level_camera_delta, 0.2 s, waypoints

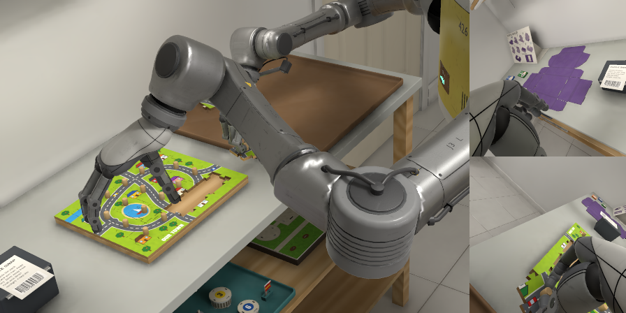R -65 905 1529, 0 100 -1, -42 -1 -91, 0, tips 18 40 122, 19 64 124, 7 48 74, -11 44 66. L -216 653 962, 1 100 0, 94 0 35, 104, tips 9 10 133, 25 -112 135, 6 -113 135, -11 -113 131. Base. Camera 1764, -5 52 85, 100 10 0

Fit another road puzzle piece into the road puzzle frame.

R463499459499492500499t500502499i500497499m500500500r500500500 L500500500500500500500 B500500500
